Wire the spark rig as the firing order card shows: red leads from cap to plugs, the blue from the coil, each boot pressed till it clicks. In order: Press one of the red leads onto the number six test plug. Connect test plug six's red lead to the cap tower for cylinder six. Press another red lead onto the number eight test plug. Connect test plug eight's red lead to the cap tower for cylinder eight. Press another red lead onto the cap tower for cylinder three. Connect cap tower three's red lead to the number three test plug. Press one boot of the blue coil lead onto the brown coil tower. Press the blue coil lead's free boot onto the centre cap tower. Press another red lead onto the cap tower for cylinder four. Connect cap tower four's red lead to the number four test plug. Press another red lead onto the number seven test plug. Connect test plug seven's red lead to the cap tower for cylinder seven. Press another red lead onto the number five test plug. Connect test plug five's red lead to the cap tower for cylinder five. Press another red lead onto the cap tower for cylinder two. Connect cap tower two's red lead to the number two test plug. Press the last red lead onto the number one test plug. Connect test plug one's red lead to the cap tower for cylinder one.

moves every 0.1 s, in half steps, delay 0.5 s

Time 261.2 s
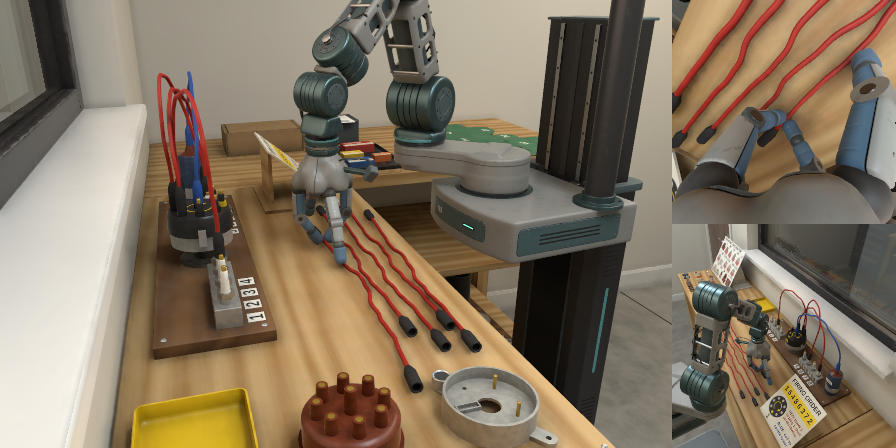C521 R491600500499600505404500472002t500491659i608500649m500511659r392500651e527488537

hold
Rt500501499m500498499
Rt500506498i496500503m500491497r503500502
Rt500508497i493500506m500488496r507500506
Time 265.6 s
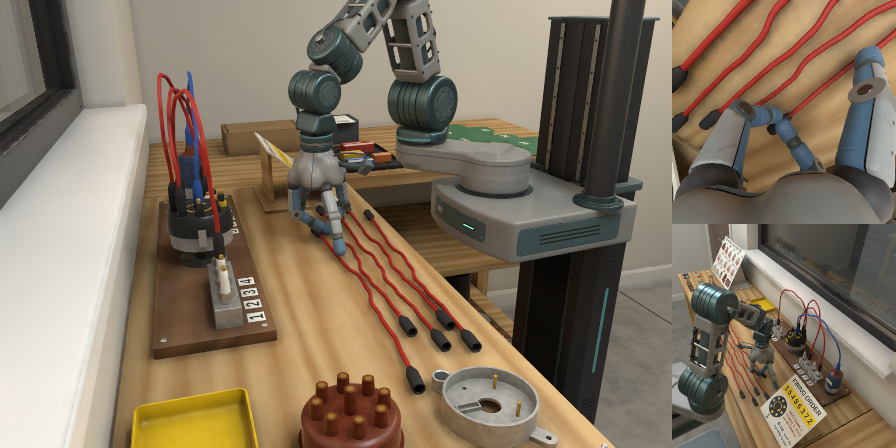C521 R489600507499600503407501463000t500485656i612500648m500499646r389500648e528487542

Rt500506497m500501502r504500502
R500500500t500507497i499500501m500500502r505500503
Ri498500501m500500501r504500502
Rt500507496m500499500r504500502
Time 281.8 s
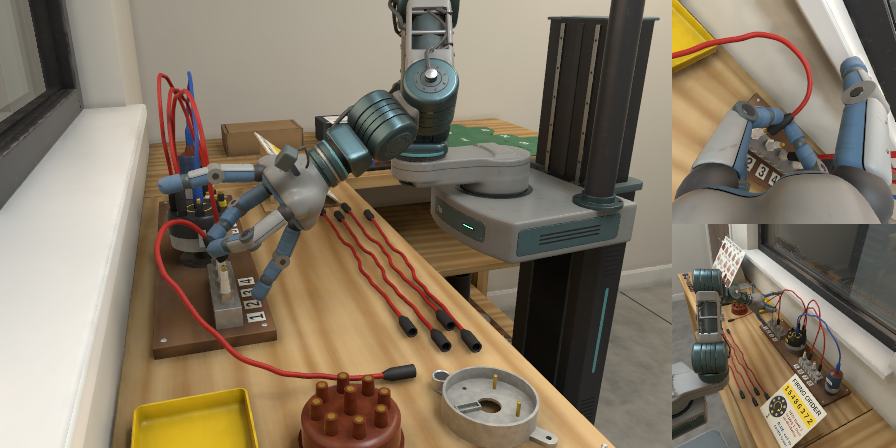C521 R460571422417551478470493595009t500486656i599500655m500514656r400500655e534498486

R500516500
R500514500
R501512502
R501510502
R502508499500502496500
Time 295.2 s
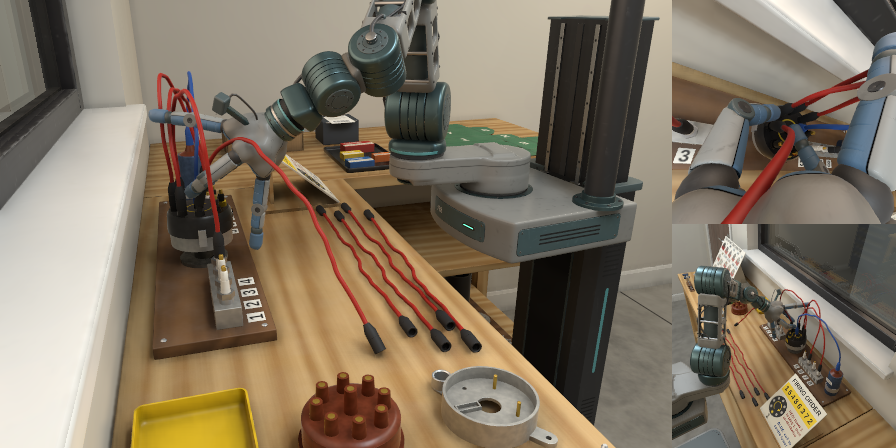C521 R445565466420559508515507599021t500480658i624500638m500520658r376500638e529489505

Rt500501500m500494500
Rt500499499m500494499
Rt500508496i499500501m500490495
Rt500521488i496500504m500474482r503500503
Rt500530480i493500506m500462467r506500506
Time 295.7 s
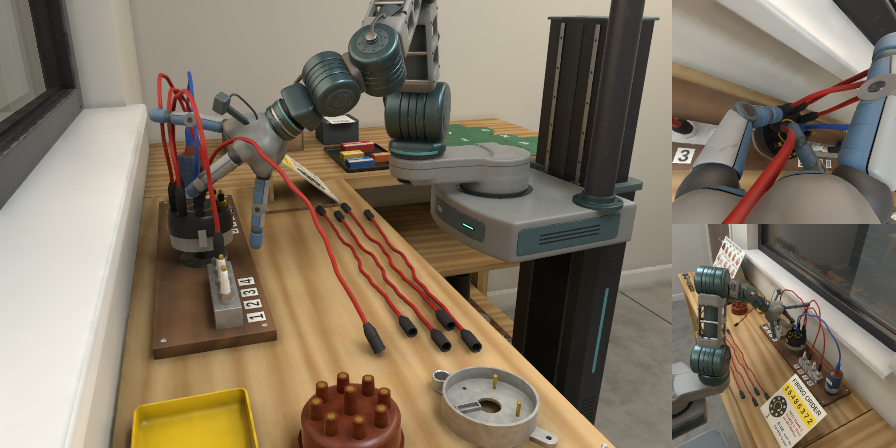C521 R445565466420559508515507599012t500485658i624500638m500516658r376500638e529489505

Rt500529479m500460464r507500506
Rt500526481i493500505m500464467r508500506
R508508498i493500505r507500505
R508514498t500499503i507500494m500501503r492500493
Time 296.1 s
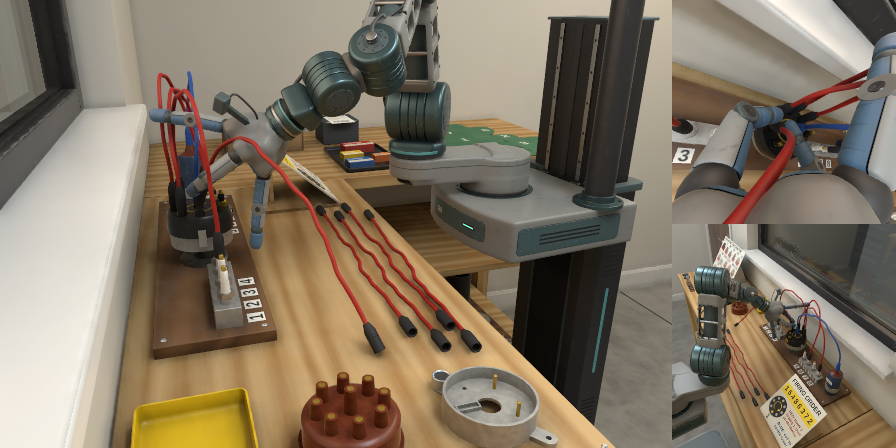C521 R445565466420559508515507599006t500486658i624500638m500511658r376500638e529489505

R508518498
R505524497t500499502m500499502
R505522497t500507497i503500498m500490495r498500498
R506520499t500521487i496500503m500471480r504500503
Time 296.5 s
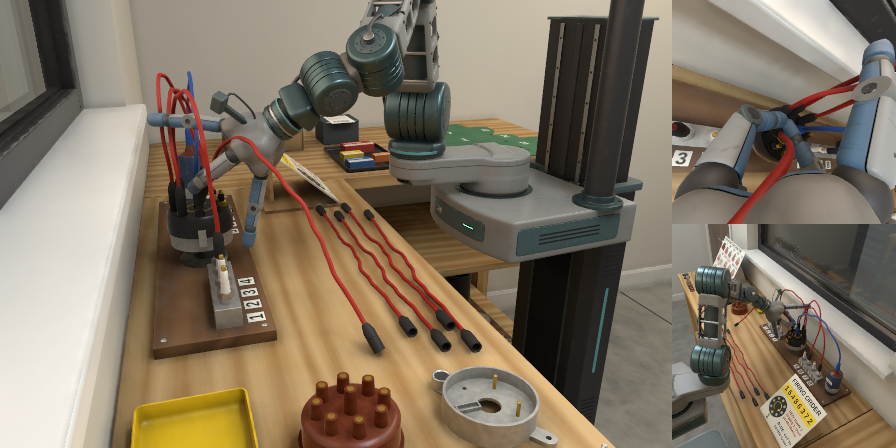C521 R444565467419559508515508599000t500493654i617500644m500506655r383500645e529489505

R508518498t500531477i493500506m500458463r507500506
R510520497t500533475m500456459r507500505
Rt500529478i493500505m500462464r507500505
Ri493500505m500465467r507500505
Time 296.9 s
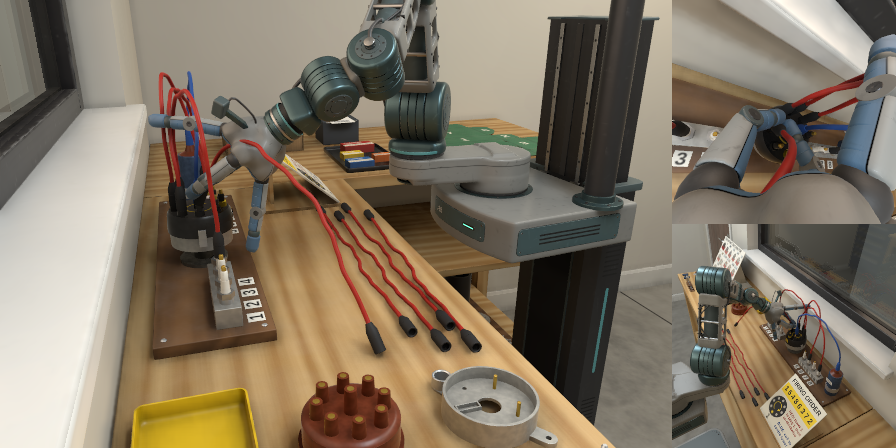C521 R444567466419558508515508599001t500489659i622500639m500510659r377500639e528489504

R519514489i493500505r507500505
Ri493500505r507500505
Ri493500505r507500504
Ri493500504r507500504
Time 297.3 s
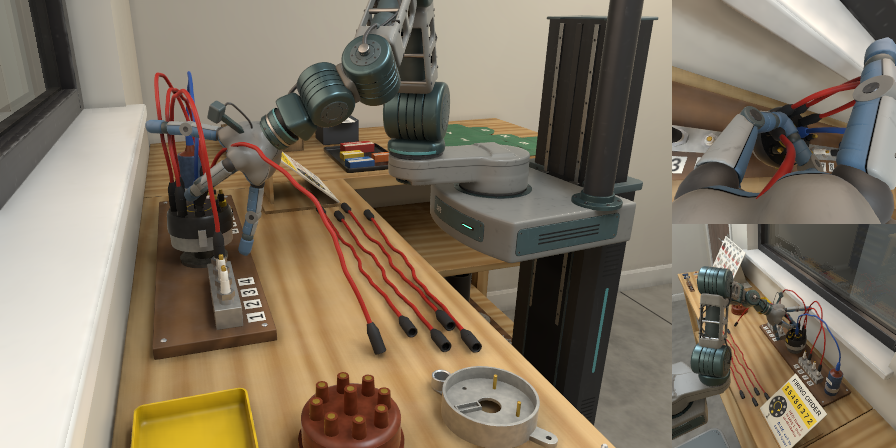C521 R442568467419558508516508598000t500494656i618500643m500500654r382500643e527490503

Ri493500504r508500504
Ri493500504
Ri492500504r506500503
hold
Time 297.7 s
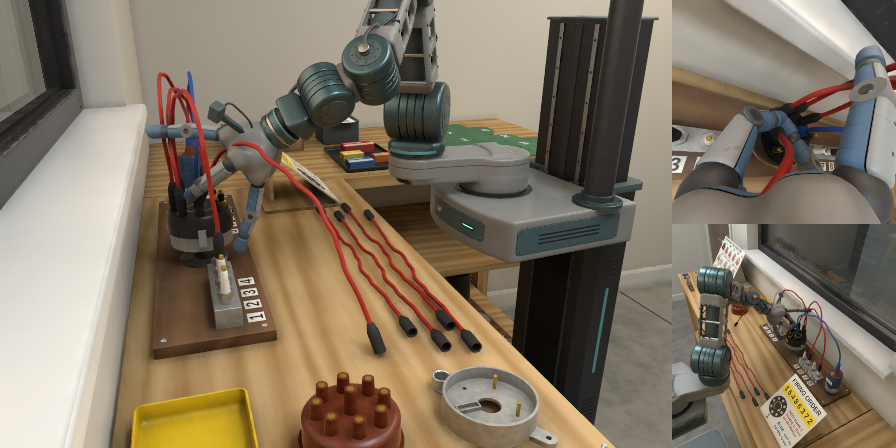C521 R442568468419558508516509598000t500493657i611500648m500500653r391500649e527490503

R520514491
hold
hold
hold
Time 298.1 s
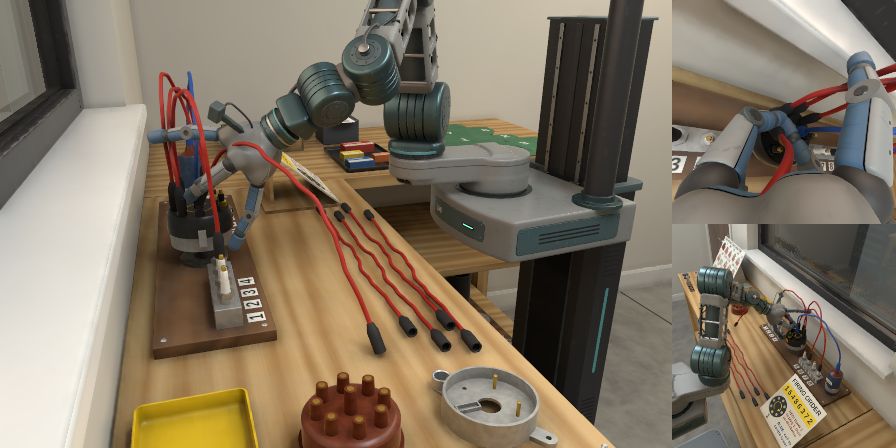C521 R442568468419558508516508598000t500493657i604500652m500500653r399500654e527490503

hold
hold
hold
hold
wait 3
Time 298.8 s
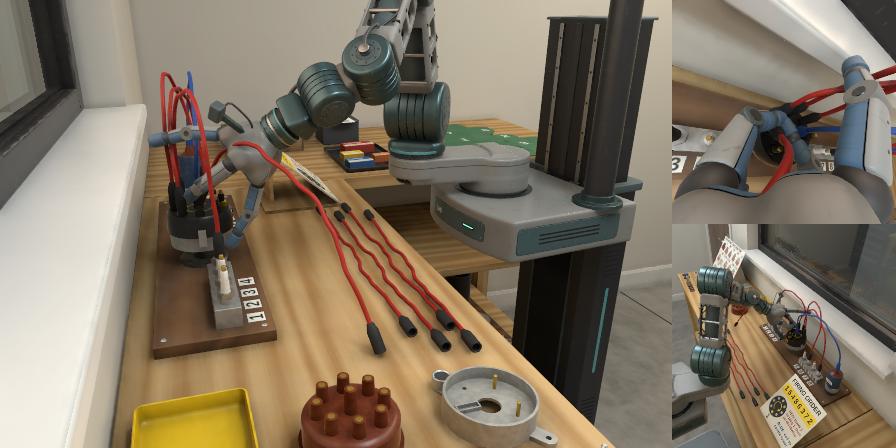C521 R442568468419558508516508598000t500493657i600500654m500500653r403500656e527490503

hold
hold
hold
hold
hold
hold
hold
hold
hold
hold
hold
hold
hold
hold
Rt500530477
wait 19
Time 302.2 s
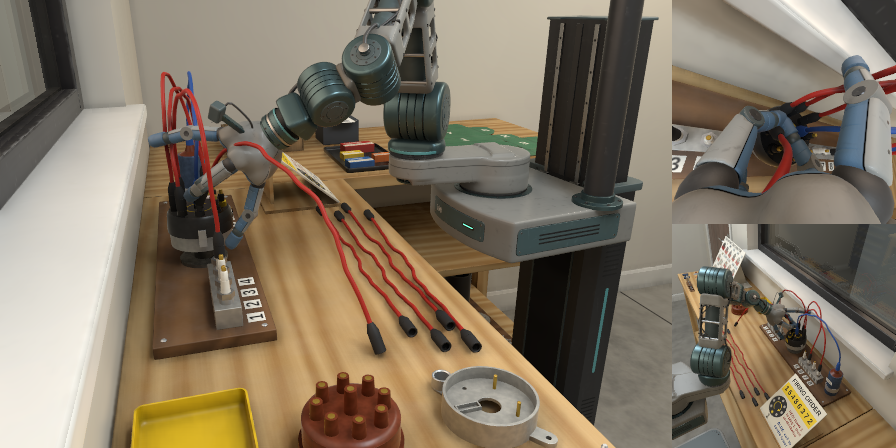C521 R442568468419558508516508598000t500493657i600500654m500500653r403500656e527490503

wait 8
R517514490
R511508495501498497500t500526481i497500502m500471474
R504500498499498498500t500523485m500475480
R504494498t500520487m500478483
R506490495501496497500t500519488m500480485
R512486492t500518489m500482487
R514488493502498499500t500518489i500500499m500483488
R513492494t500512492i507500496m500490493r493500497
Rt500501497i515500491m500504500r482500490
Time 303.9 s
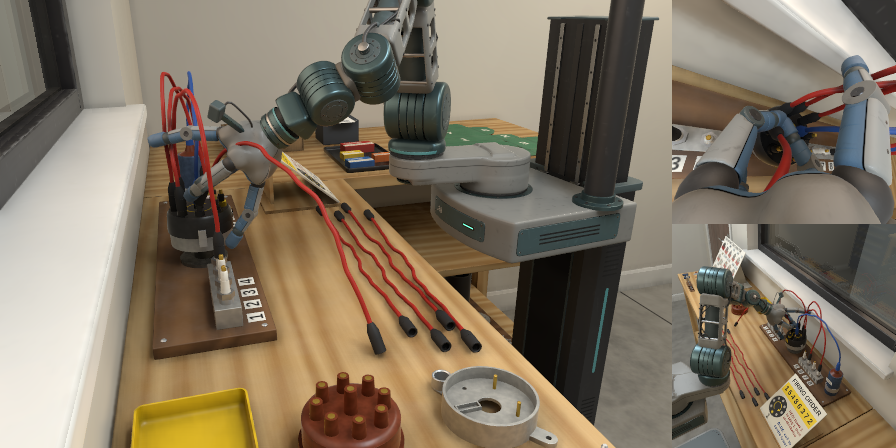C521 R442568468419558508516509598000t500492657i600500655m500500653r403500656e527490504

Rt500492500i520500487m500514503r480500487
R508500494t500489502i518500488m500516504r484500489
Ri514500490m500513503r488500490
R500500500t500496501m500506502
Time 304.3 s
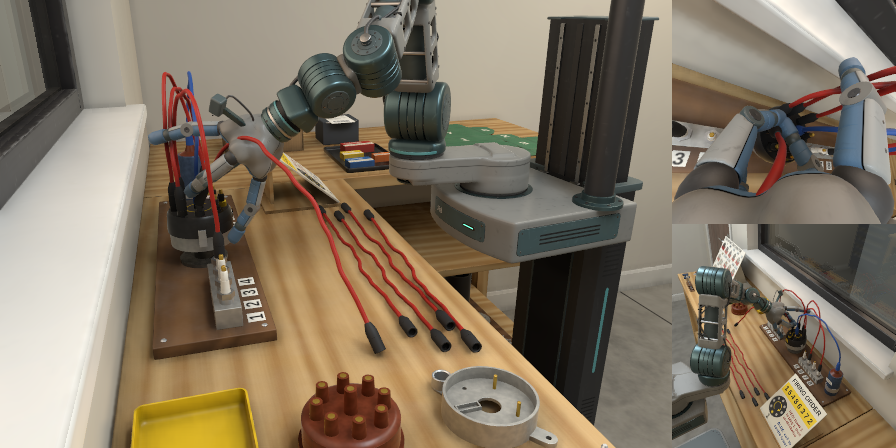C521 R443566467420559507514508599000t500492658i597500656m500500654r403500656e528489505

Rt500499500m500501501
R501500502t500496500m500504500
R505500497i501500499
R511500495
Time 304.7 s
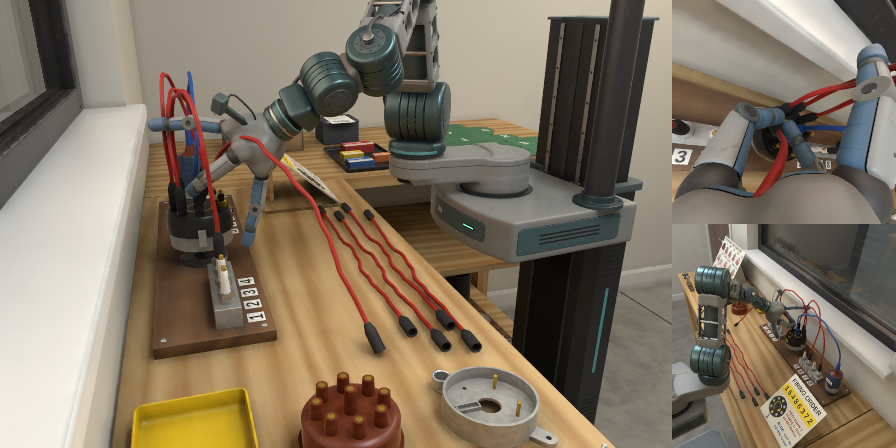C521 R444566467420559507514507599007t500486657i616500645m500511656r383500644e529489505

hold
hold
hold
R504502500
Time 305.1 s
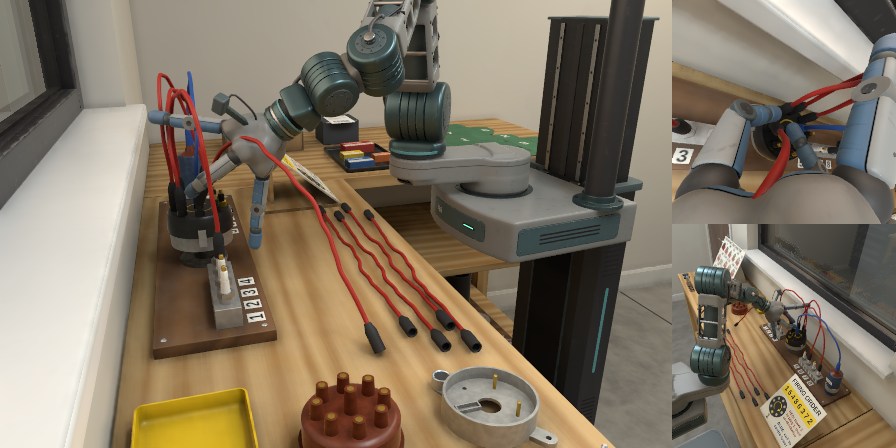C521 R444566467420559507514507599017t500482658i623500639m500517658r376500638e529489505

R506504499
R506504499
R506502499
hold
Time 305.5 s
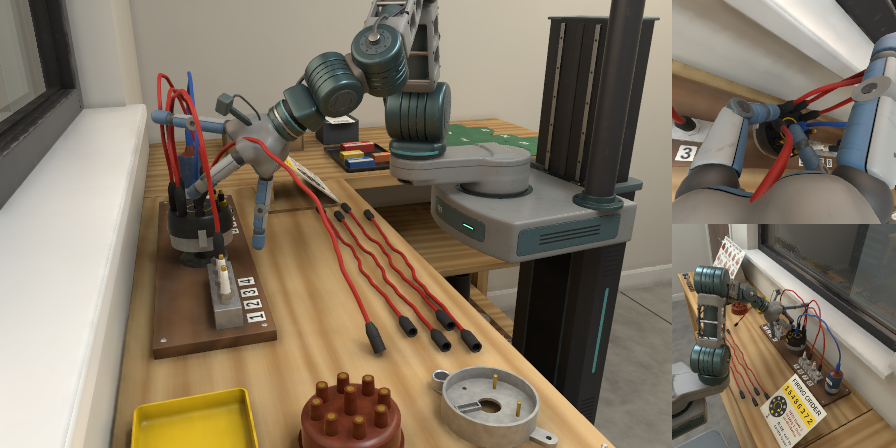C521 R446566466420559507514507599023t500479658i624500638m500521657r376500638e529489505

R502500499
Rt500506500m500495500
hold
Rt500506500m500495500
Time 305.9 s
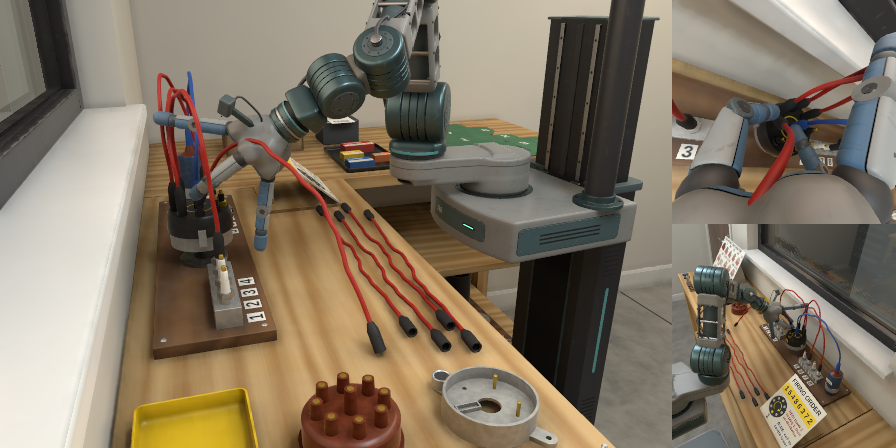C521 R446566466420559507514507599023t500479658i624500638m500521657r376500638e530489505

Rt500501499m500495500
Rt500502499m500499499
Rt500507496i499500501m500491495r501500501
Rt500513494i496500504m500484491r504500504
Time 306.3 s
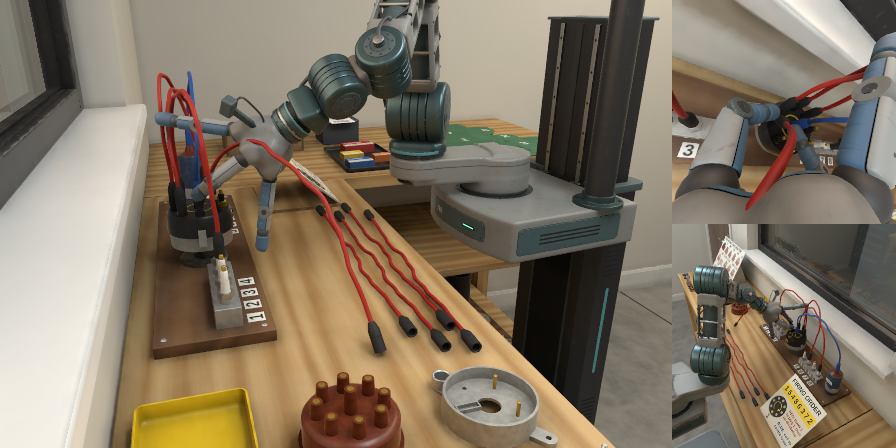C521 R447566466420559507514507599021t500480658i624500638m500520657r376500638e530489505

Rt500515492i493500506m500479488r507500506
Ri493500506r507500506
Rt500513493i493500505r507500505
Ri493500505r507500505
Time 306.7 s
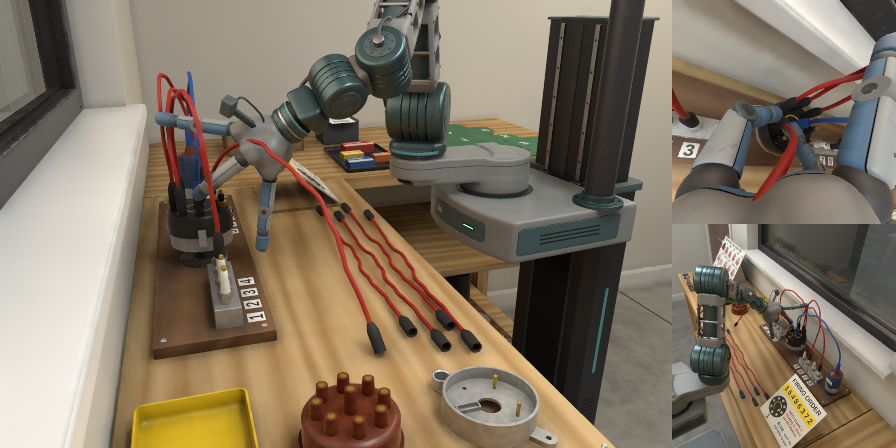C521 R447566466420559507514507599013t500483658i624500638m500516658r376500638e530489505

Ri493500505r507500505
Ri493500505r507500505
R500500500i493500505r507500505
R494500501
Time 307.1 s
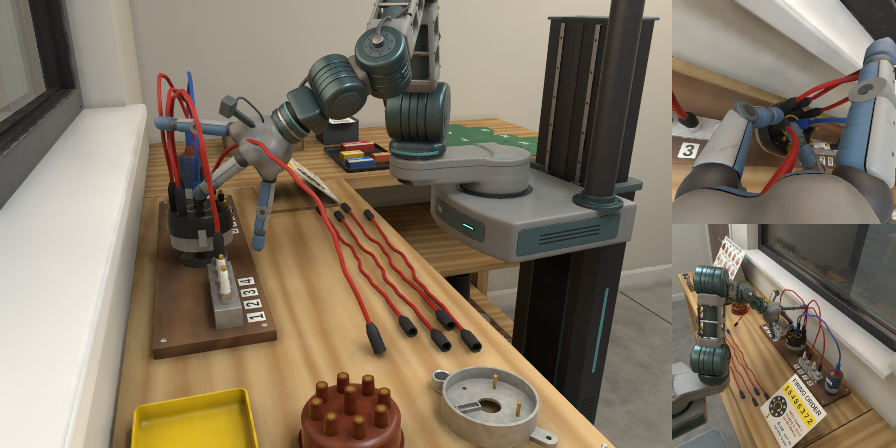C521 R447566466420559507514507599010t500486657i618500643m500515657r382500643e530489505

R488500503i498500501
R486502502i502500499m500479488r499500499
R487504502
R492506502t500512494i500500499m500480488
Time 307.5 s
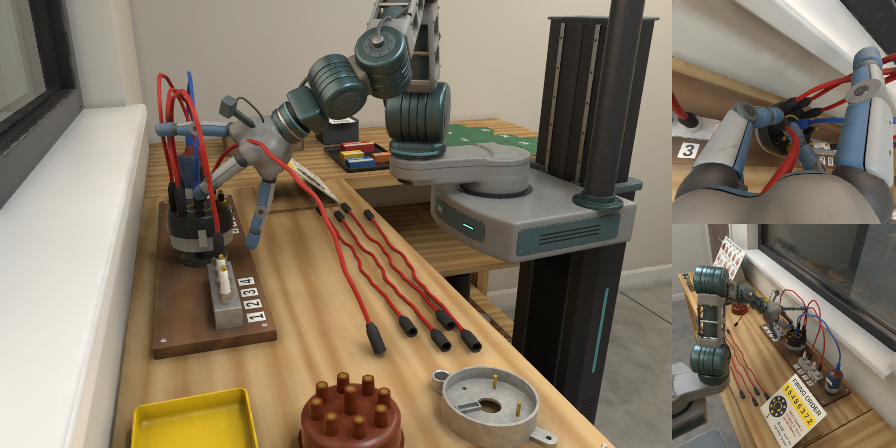C521 R447566466420559507514507599010t500486657i610500650m500515657r390500649e530489505

R496510502t500510495i501500499m500483490r502500501
R498512501t500511494i499500500m500482489r504500502
R498514501i495500503r504500502
Rt500512494r504500502
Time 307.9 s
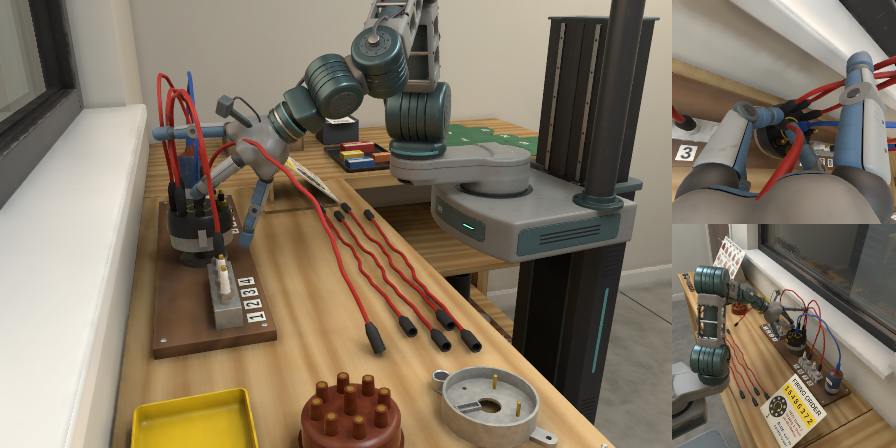C521 R445566466420559507514507599009t500487656i606500652m500514657r395500653e529489504

Ri495500503m500483490r504500502
hold
Rr503500501
hold
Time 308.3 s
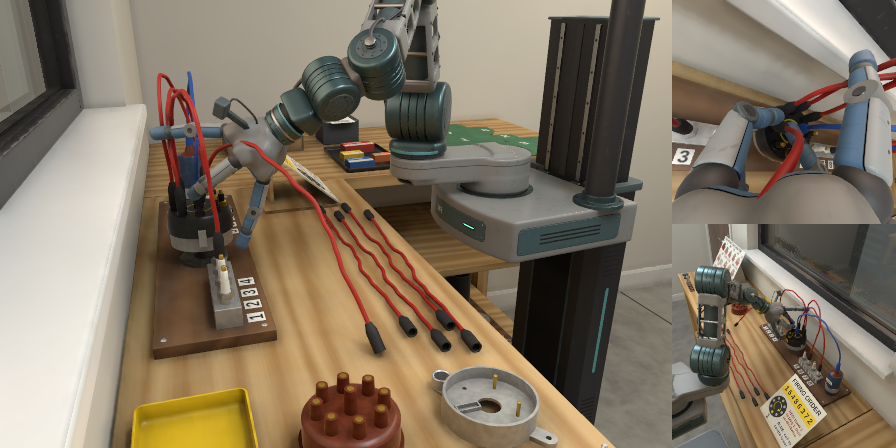C521 R444567466420559507514508599006t500487656i607500651m500513656r395500652e528489504

R500506500r502500501
R500502500
R500502500t500507496i506500496m500489494r494500497
R500500500t500498499i512500492m500500499r483500490
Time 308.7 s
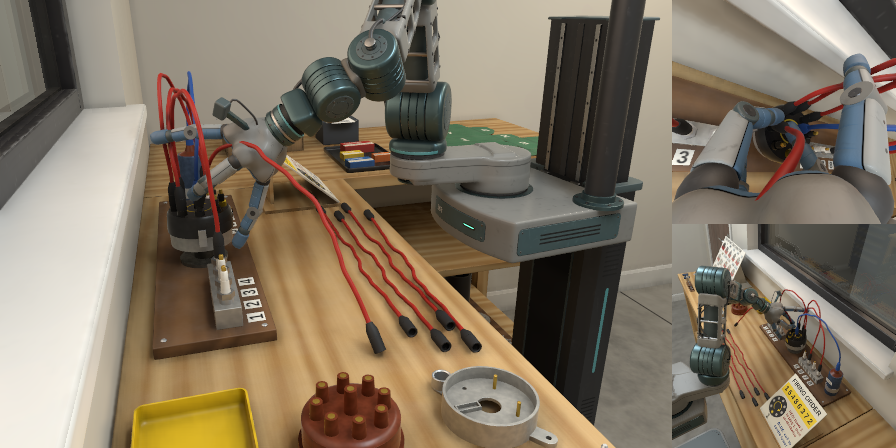C521 R444567466419559507514508599006t500487656i602500654m500512655r400500655e528489504

R506498499t500493501i519500486m500507502r479500486
R513498498t500492501i518500487m500508502r483500488
R514496498m500508502r488500491
R513494498t500498501m500504501
R508496498m500501500
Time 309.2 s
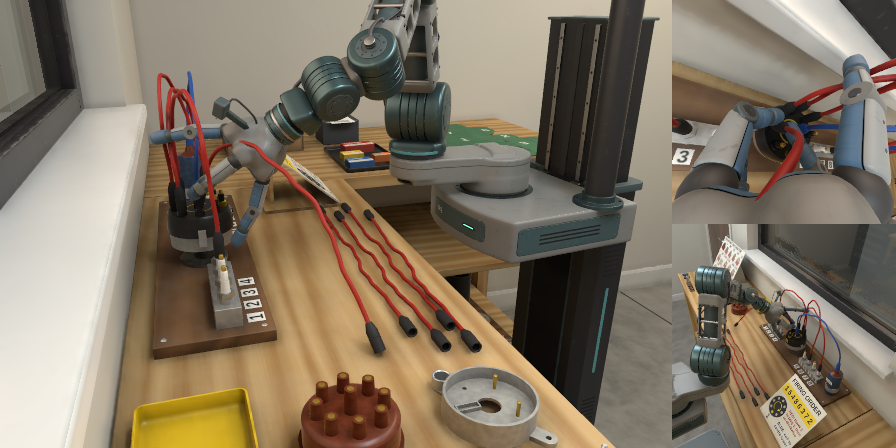C521 R444567466420559507514507599006t500487656i602500654m500513656r401500655e528489504

Rr499500499
hold
hold
R498500501
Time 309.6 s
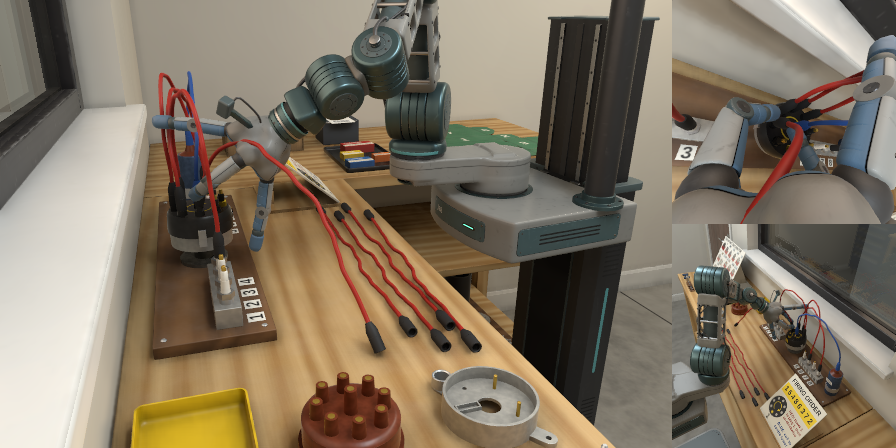C521 R446566466420559507514507599022t500479657i623500639m500520657r379500641e529489505

R496500502t500506500m500495500
hold
Rt500506500m500495500
Rt500501499m500495500
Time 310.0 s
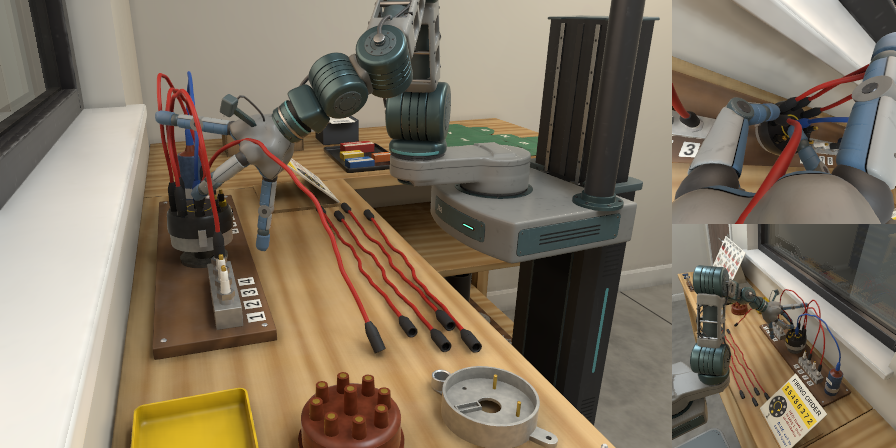C521 R447566466420559507514507599023t500479658i624500638m500521657r376500638e530488505

Rt500502499m500499500
Rt500507497i499500501m500492496r501500501
Rt500513494i495500504m500485491r504500504
Rt500516491i493500506m500479487r507500506
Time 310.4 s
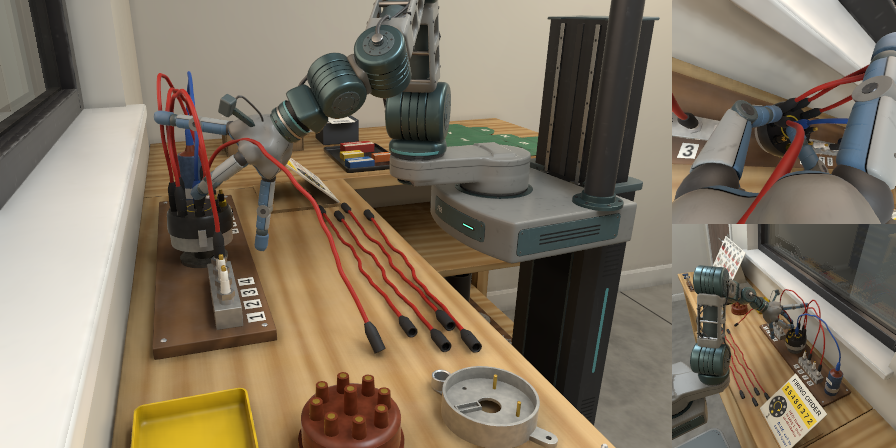C521 R447566466420559507514507599015t500484658i624500638m500517658r376500638e530489505

Rt500514492i493500506r507500506
Rt500514493i493500505m500479488r507500505
Ri493500505r507500505
Ri493500505r507500505
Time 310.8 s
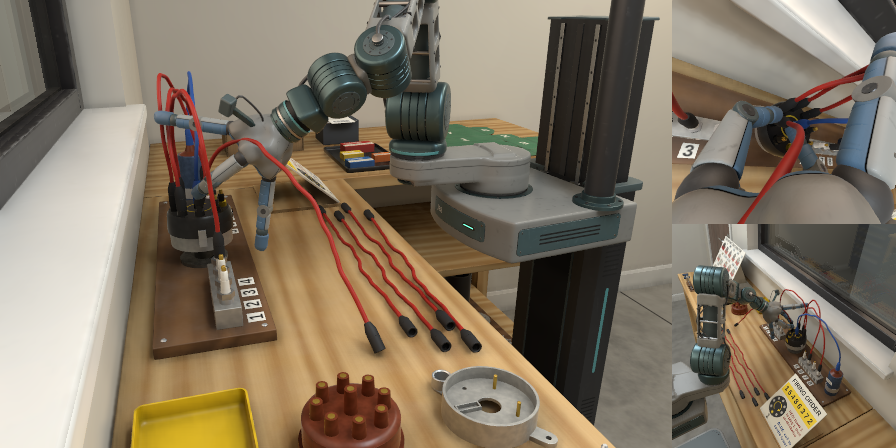C521 R447566466420559507514507599012t500485658i624500638m500516658r377500639e530488505

Ri493500505r507500505
R498498501499500498500t500516491i493500505m500476485r507500505
R496496500498502492500t500520488i493500504m500470480r506500503
R494494501497502484500t500520487m500469479r503500501
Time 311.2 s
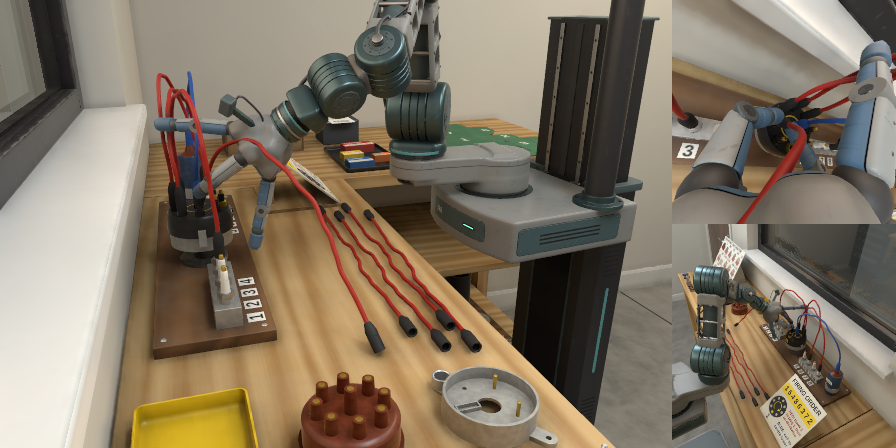C521 R447566466420559507514507599010t500487657i615500646m500515657r385500646e530489505

R492494502496504482500r501500501
R490494503495504480500t500520488i496500502r505500502
R491496500495504480500i496500502r504500502
R492496502496502482500i496500502r501500500
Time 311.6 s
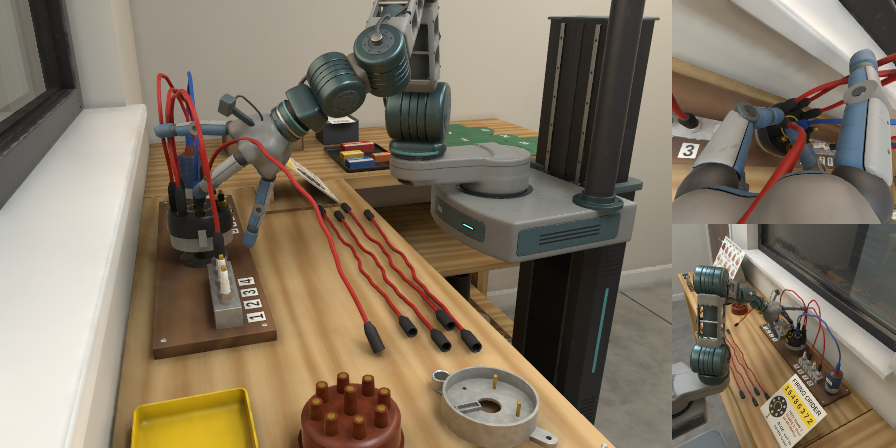C521 R447566466420560507514507599009t500487657i607500652m500515657r393500652e530488505

R494498501498502487500i497500501r503500501
hold
R498500501
hold
